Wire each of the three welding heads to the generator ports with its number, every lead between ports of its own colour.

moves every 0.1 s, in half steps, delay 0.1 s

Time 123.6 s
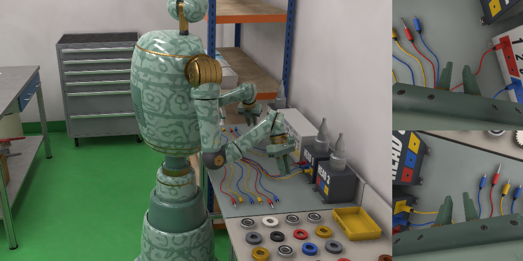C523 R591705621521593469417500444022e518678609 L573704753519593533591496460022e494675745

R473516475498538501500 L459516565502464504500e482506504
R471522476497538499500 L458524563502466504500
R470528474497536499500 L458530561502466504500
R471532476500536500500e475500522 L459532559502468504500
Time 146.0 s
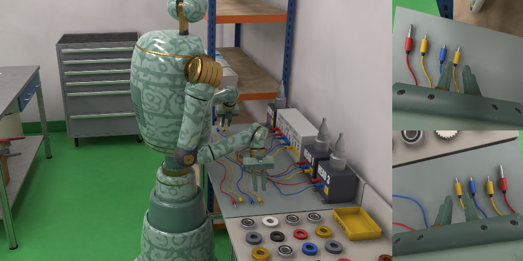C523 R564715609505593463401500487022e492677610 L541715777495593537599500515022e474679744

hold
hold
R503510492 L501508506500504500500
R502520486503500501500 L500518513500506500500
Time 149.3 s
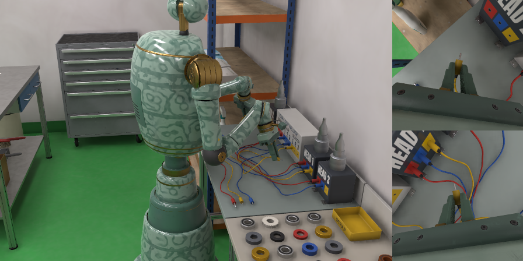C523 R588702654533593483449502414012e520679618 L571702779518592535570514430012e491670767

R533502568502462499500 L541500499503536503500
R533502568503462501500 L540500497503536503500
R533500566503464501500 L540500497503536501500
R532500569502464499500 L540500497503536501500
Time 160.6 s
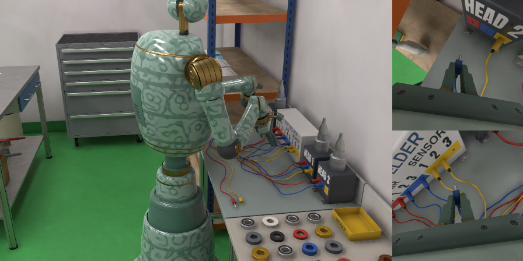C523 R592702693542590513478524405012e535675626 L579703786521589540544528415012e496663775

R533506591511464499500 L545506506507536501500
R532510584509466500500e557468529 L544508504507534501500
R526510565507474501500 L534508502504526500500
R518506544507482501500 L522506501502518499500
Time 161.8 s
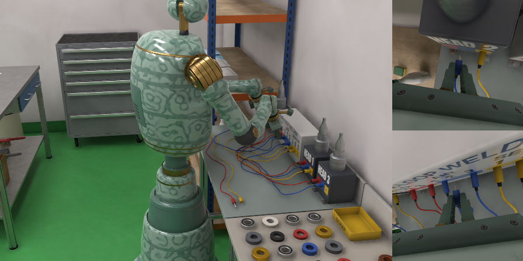C523 R602706719533588534512531406012e551667636 L592706788533587537513534407012e503658778

R510526502500502500500 L515524500500498500500
R516516501 L518514501
R521504502 L520504500
R521498502 L521496503
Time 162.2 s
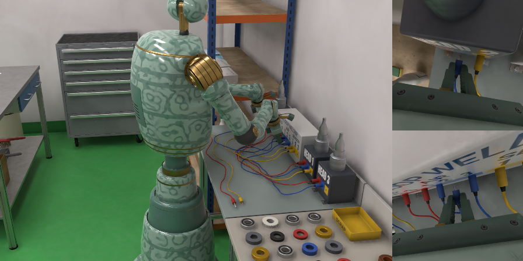C523 R604711720534588533511531406012e552666637 L595712788532587537514534407012e506658776

R521496502 L521496503
R522496501501500497500 L521496503501500497500
R525496502500502496500 L524496504
R526496504501502493500 L526496504501502493500
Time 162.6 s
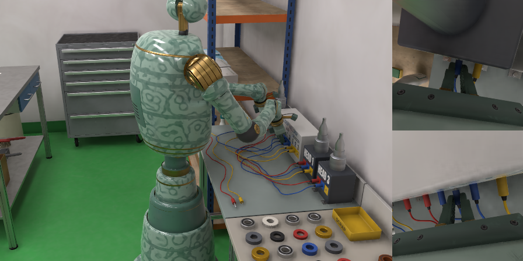C523 R607711720533588533512531406012e554664638 L598712788531587537514534407012e510657774

R523496503 L526496504
R524496504
hold
hold
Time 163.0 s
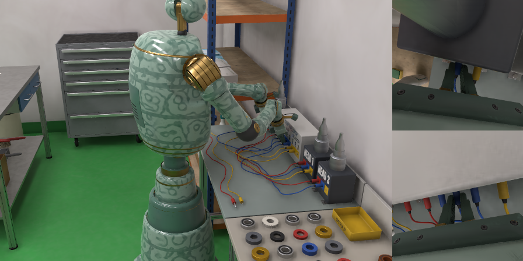C523 R608711720534588533512531406012e554664639 L599712788532587537514534407012e511656773

R512498503501502497500 L512498501500500496500
R501498502502500499500 L500498500499500498500
R496498502 L497500499
L497500499
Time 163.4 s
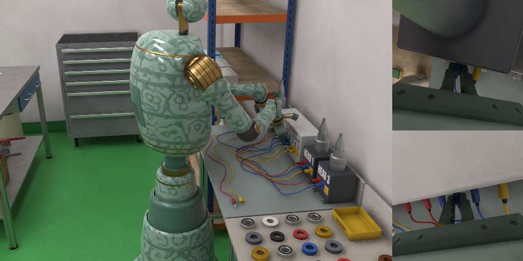C523 R608711720533588533511531406012e554664638 L599712788532587537514534407012e510657774

R498498501 L499500498
hold
R498498501500500500500
hold
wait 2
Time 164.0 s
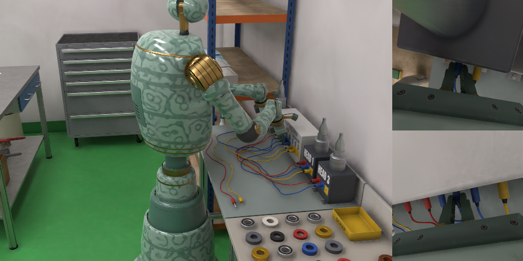C523 R608711720534588533511531406012e553665638 L599712788532587537514534407012e509657774

R498500501500500500510 L499500498500500500510
hold
hold
R500498500 L500498500
R499496498 L499494498
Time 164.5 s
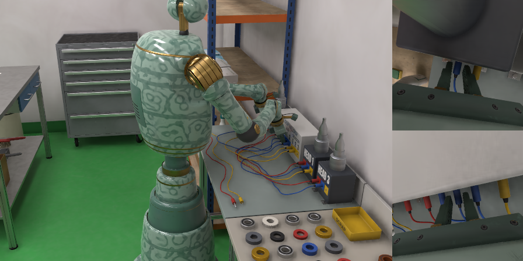C523 R608711721534588533511531406022e553665639 L599712788532587537514534407022e509657774

R494482492 L492480493
R485468481500502500500e497506479 L483468488500496500500
R469462457497514499500e483518468 L466462487497484499500e478506510
R458466433494526501500 L448464488495472498500
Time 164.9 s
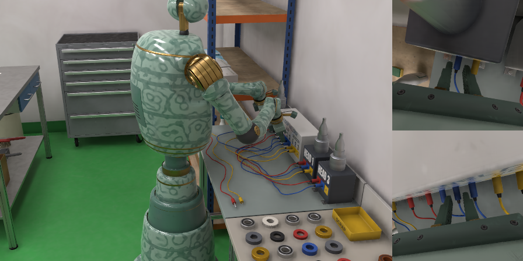C523 R606706718535588533510531405022e553665636 L596707786532587537516534407022e508658775

R454474420494534501500 L441474492493466499500
R455482415491536500500 L442482498493462499500
R454488413491538500500 L442488498493460499500
R454490413492538502500 L441492496494462496500
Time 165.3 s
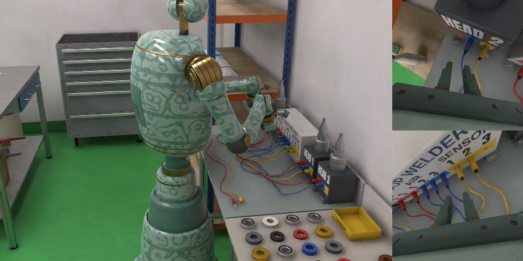C523 R596702701541589519487527405022e543672629 L584702785523589540540528413022e501661775

R453494412490538502500 L438496495494462496500
R450498411490538502500e426520483 L438498495494460496500
R449504409490540502500e424518482 L438502493494460496500
R449508409493540503500e421514481 L439506491494462496500e463526473
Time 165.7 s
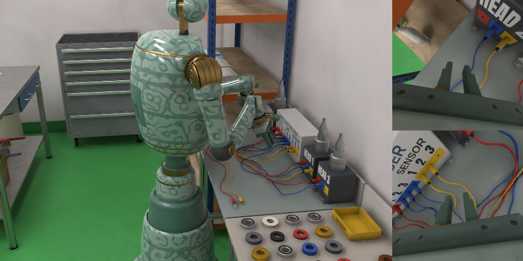C523 R586701682542591503460521411022e528678624 L571701784515590540563522426022e494667770

R447510408493538503500e420508479 L436510490496462495500
R446512406491538504500e422502479 L435512492495462494500
R448514405492538506500e425498480 L436512490495462494500
R447514408492540506500e426496479 L436512490497462495500
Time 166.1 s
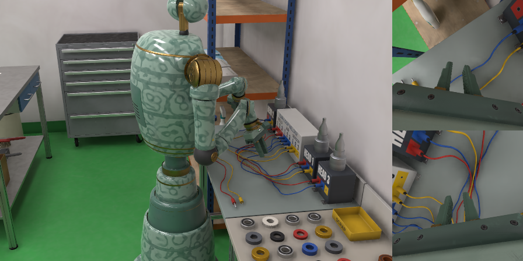C523 R575703662538592487437516424022e511680619 L558704782508592539582516446022e485673764

R447514408494540505500 L438514489497462495500
R447516408494538507500 L437514492497462493500
R446516406494538507500 L436512490497462493500
R447514408494538507500e438482476 L436512490499462494500
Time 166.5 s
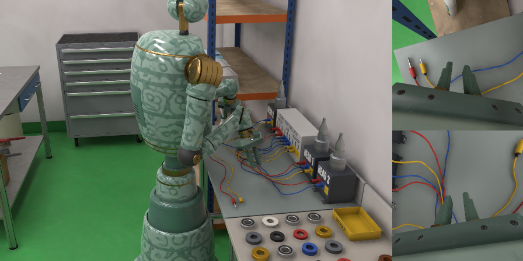C523 R564707642528593475417510445022e496678613 L544706780502592538595510471022e475677755

R449518407494538507500 L438516489499462494500
R448522405494538507500 L439520491499462494500e451502470
R447524408497538508500 L437524492501462493500e447500476
R450526415497536508500 L439526491501464493500e448498478
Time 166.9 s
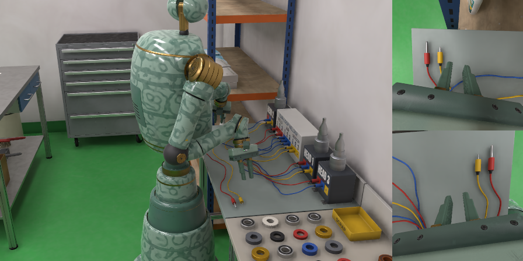C523 R553711622515593466405504470022e483673607 L531710778497593537600504498022e465678746

R460522432498528505500 L452522491500472496500
R475514454497518503500 L469514494501482497500
R487506477499510503500 L484508499
R495502494
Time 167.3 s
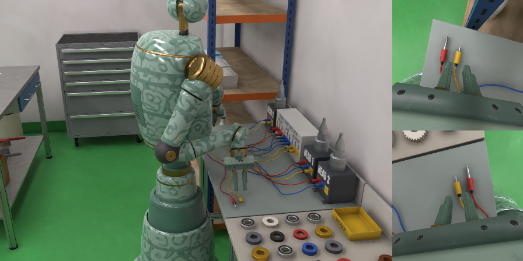C523 R546715609505593463401500488022e476669603 L521714776493593537599500517022e456678742

L500500500500500500500
L500500500
R502502499 L500502500
R501510493 L498510510
R502520486e507496473 L497520517500502500500
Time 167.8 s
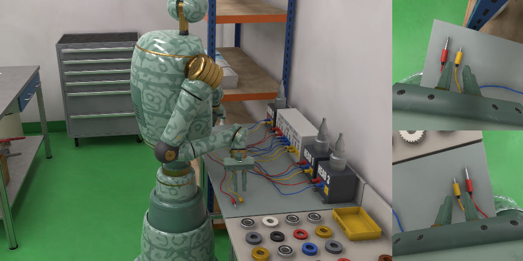C523 R546715609504593463401500488022e475669603 L521715776493593537599500517022e455678742

R503528483e510494465 L498528519500504500500
R503530483 L497532517
R501528488 L499528512499502498500
R499522494 L498522505
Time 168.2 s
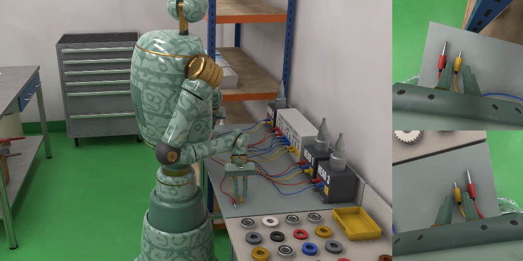C523 R546721605504593463401500488022e477668597 L521720780494593537599500515022e453676748

R499512498 L499512503
hold
R500504500498500501478 L500504500500500500478
hold
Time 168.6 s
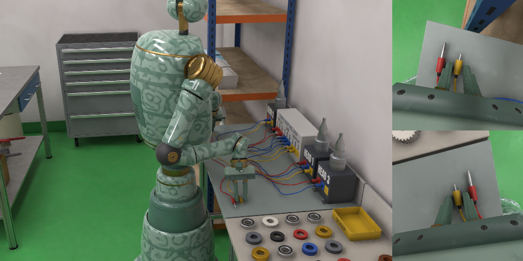C523 R546723605505593463401501488022e477668596 L521723781495593537599499515022e452675750

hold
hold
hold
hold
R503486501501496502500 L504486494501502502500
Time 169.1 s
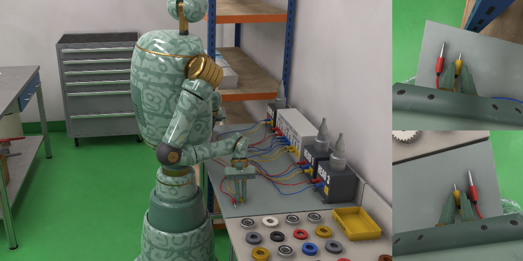C523 R547723605505592462401501488012e478668596 L521723781496593537599499515012e452675750

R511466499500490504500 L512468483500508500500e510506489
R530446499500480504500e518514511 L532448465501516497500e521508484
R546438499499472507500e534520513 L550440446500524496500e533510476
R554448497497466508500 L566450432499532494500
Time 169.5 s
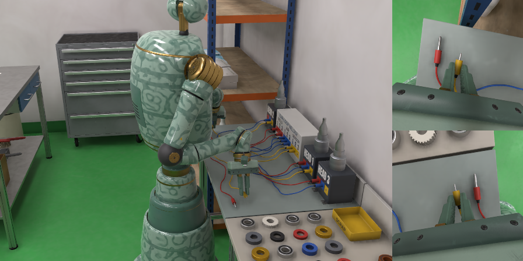C523 R551715605506593463403498478012e479669598 L525715776499593538600498506013e454677748

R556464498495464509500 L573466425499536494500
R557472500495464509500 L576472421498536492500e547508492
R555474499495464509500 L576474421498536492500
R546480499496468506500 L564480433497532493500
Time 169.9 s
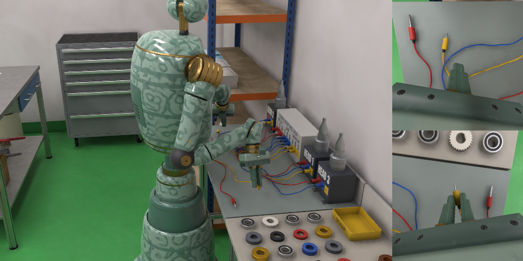C523 R563707605510592463412491453012e490674600 L541707759514592536598493481000e464679744

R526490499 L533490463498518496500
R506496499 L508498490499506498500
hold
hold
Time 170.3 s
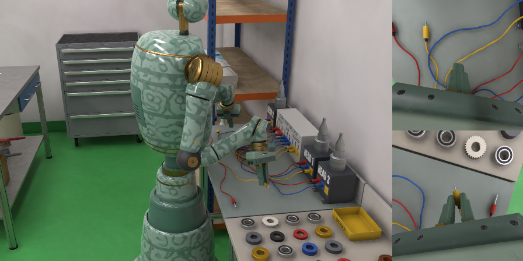C523 R567705605512592463418488444012e496675599 L548706753520592533595491469000e469679743

hold
L492500510501496502510
L480504523502492504515
L464508541501488506500
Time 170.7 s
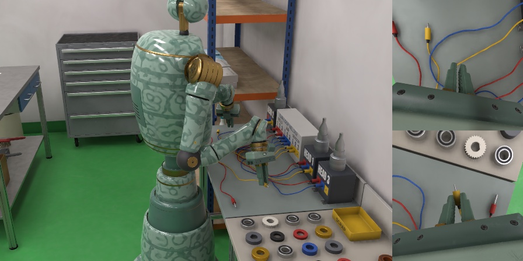C523 R567705605512592463418488444012e496675599 L546706754518592534595492471015e469679743

L451512556502484508507e469496514
L446520560502482508500e463494521
L449526556502482508500e466494522
L462526542502486508500
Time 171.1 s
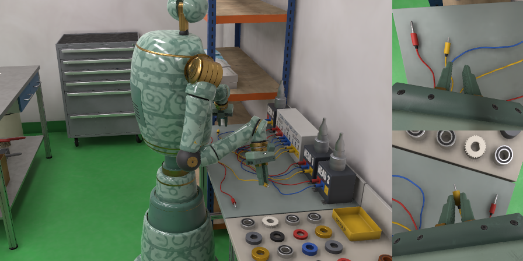C523 R567705605512592463418488444012e495675599 L536709765509593536598497482022e463678745

L475522527503492505500
L490512511
L495504504
hold
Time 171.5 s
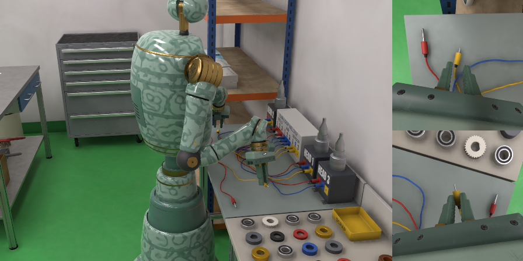C523 R567705605512592463418488444012e495675599 L532713770505593537599500488022e459677748

hold
L502512508
L502526514
L501536517
L500538515
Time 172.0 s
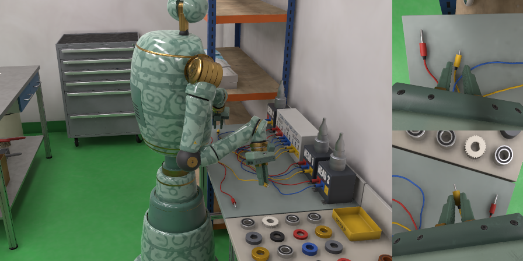C523 R567705605512592463418488444012e495675599 L532716772504593537599500487022e458677751

L501532511
L501524506
L501512502
hold
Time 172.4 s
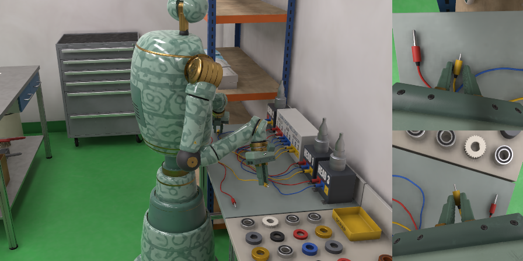C523 R567705605512592463418488444012e495675599 L532723774505593537599500487021e458676754

L500506500498500501478
hold
L498506501500500500500
hold
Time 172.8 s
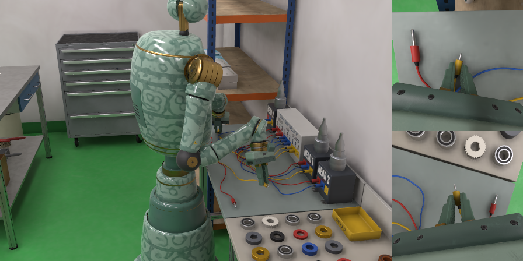C523 R567705605512592463418488444012e495675599 L533723774505593537599500487012e458676754

hold
hold
R507498501498496501500 L502490495498502501500e503500501
R513498500499490503500 L511470486500506500500e508502494
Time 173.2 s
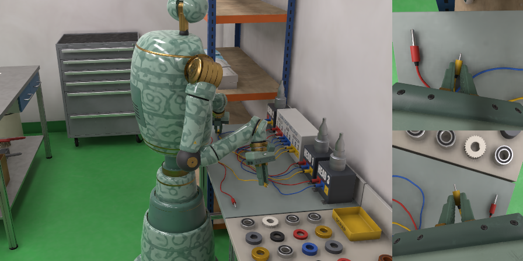C523 R567705605512592463418488444012e495675599 L533723774505593537599499487012e457676755

R524496500499484503500 L527448468499514498500e520506482
R532494498497478503500 L544438447497522495500e531510472
R539492498495474504500 L558448434498526492500e541512475
R541492499496472506500 L566462428498530492500e548510480
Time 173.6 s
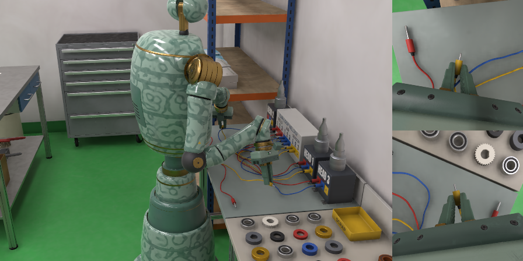C523 R573704605515591463427485434012e500675597 L539712766512593535597496475012e461677751

R543492498495472504500 L568470423497532493500e552506483
R543492498495472504500 L569472420497534493500e552502485
R541492499495472504500 L568476418497534493500e554500488
R542494501495472504500 L566480419494534492500e553498491
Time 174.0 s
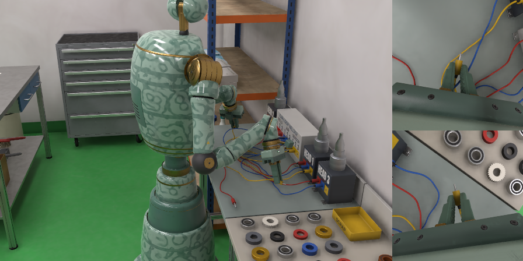C523 R582703604520591463443480421012e510674591 L554706749525592530588492453012e472679747

R541496499495472503500 L565484417494534492500e554496493
R543496498495472503500 L566486415494534492500e557494496
R541498499495472503500 L565490415492534493500e558490497
R541498499495472503500 L564494414493536494500e559488495
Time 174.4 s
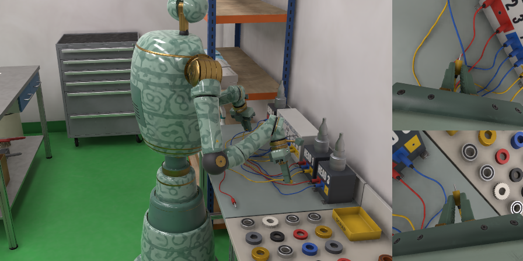C523 R592702604525590463461475411012e519671585 L569703731536592519573485433012e484678745

R543498498495470503500 L565496411493536494500e561484494
R543500498495470503500 L565498411490536493500e561482494
R541500499495472503500 L563500412490536493500e560478492
R542500501494472501500 L561500413491536495500e563476489
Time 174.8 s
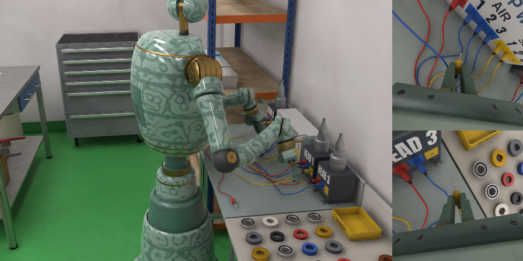C523 R601702604531588465481470407012e527665578 L583702713542591504552479417012e498675744

R542502501494472501500 L562500414489536496500e563470484
R541504499494472501500 L562502414489536496500e562468478
R539506498496474500500 L561504417490534498500e563464473
R534508498496476500500 L555508422490532498500e557464472
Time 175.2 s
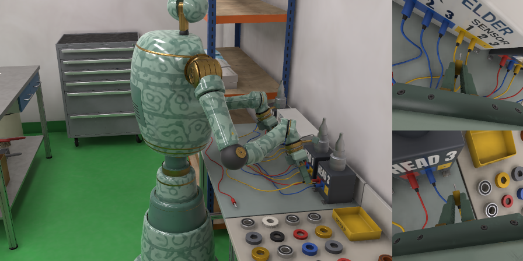C523 R610703604537587468501465406012e534660574 L596703694543589488528473408012e511668740

R526506499497482499500 L545508440492524497500
R516506501497488499500 L530506460495516498500
R507502501 L515504480
R502498499500498500500 L505502496497502499500
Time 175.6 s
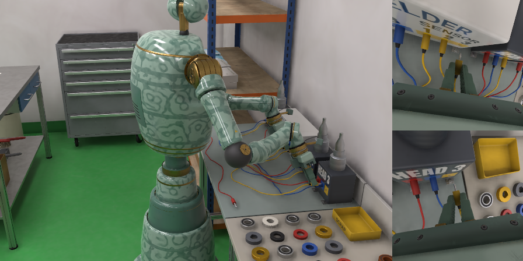C523 R615704604542586470512462408012e537658573 L605704682541588477513469406012e521662734

R498498501 L500500500
R498500501
R500502500 L498502501
R503516501 L500516500
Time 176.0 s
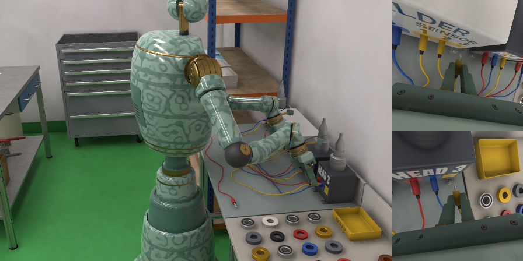C523 R615704604542586471512463408012e537657572 L605704682542588476513468406012e522661734

R505528502 L504530498501498502500
R510532502 L508534498
R514528502 L513528499
R519516502 L516516501
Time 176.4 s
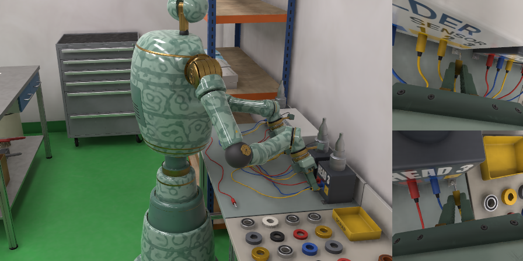C523 R617710604541586471512463408012e538659574 L607711682541588477514469406012e522661732

R521504503 L520504504
R526498504 L525498506
R530496504 L528498505
R526496504501500497500 L526498504501498497500
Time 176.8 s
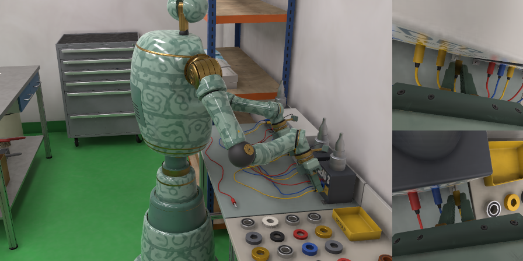C523 R622711605541586470512463408012e541659577 L611712683541588477514469406012e525658730

R523496503500500496500 L523498503500498496500
R524496504501498493500 L523498503
R526496504501498493500 L523496503500498496500
hold
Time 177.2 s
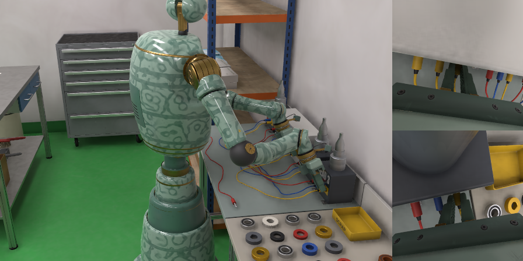C523 R624711605542586470512463408012e543660579 L613712683541588477514469406012e528655728

L523496503
L521496503499498494500
hold
hold
R510498502501500497500 L510498502500498496500
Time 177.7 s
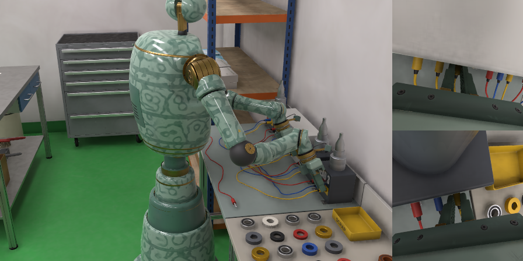C523 R624711605542586470512463408012e543660579 L613712683541588477514469406012e528654728

R500500500500500500500 L500498500499500498500
R496500500 L497498499
R496500500 L496500500
hold
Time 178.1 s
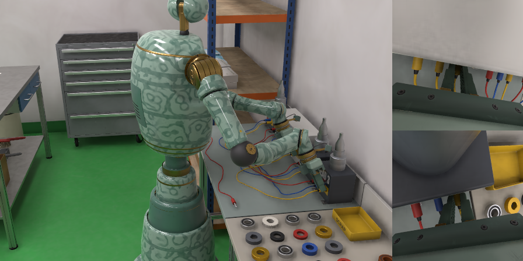C523 R624712605541586470512462408012e543660579 L613712683541588477514469406012e527656729

hold
R498500501
R498500501500500500510 L498500501501500502510
R498500501
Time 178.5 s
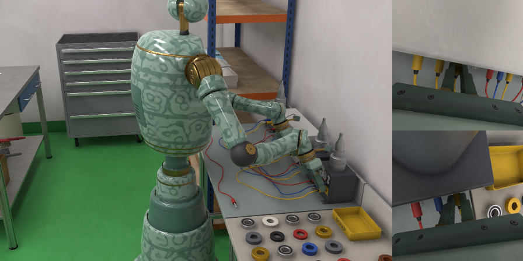C523 R624712605542586470512462408012e542660578 L613712683542588477514469406012e527656729

hold
hold
R498496501 L498496501
R492482506 L491482504
R480466509500504500500 L480466514500496500500
